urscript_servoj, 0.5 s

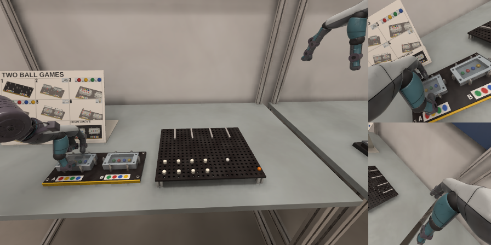R joints 55 89 18 94 89 -90 4, 603 -676 1138, 0 0 -100, 100 0 0, 119, tips 21 -14 152, 30 130 154, 6 130 155. L joints 124 49 -90 104 71 -58 44, 806 124 838, -8 -10 -99, -94 33 4, 31, tips 24 -23 136, 25 -93 137, 9 -56 79. Torso joints 276. Base. Head -23 31. Camera 262 -35 1248, 79 -34 -52, -39 -92 0
servoj([0.9587, 1.5482, 0.3197, 1.6445, 1.5466, -1.5691, 0.0651]) # right
rq_move(0) # right
set_thumb([0.021, -0.014, 0.152]) # right
set_index([0.030, 0.130, 0.154]) # right
set_middle([0.006, 0.130, 0.155]) # right
servoj([2.1647, 0.8522, -1.5637, 1.8182, 1.2349, -1.0105, 0.7641]) # left
rq_move(189) # left
set_thumb([0.024, -0.023, 0.136]) # left
set_index([0.025, -0.093, 0.137]) # left
set_middle([0.009, -0.056, 0.079]) # left
set_torso([0.276])
set_base([0.000, 0.000, 0.0000])
set_head([-0.4047, 0.5430])

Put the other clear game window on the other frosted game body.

servoj([0.9584, 1.5486, 0.3192, 1.6440, 1.5470, -1.5683, 0.0648]) # right
servoj([2.1626, 0.8523, -1.5639, 1.8181, 1.2324, -1.0088, 0.7645]) # left
rq_move(187) # left
set_thumb([0.024, -0.022, 0.138]) # left
set_index([0.025, -0.094, 0.139]) # left
set_middle([0.009, -0.055, 0.080]) # left
set_base([0.000, 0.000, -0.0001])
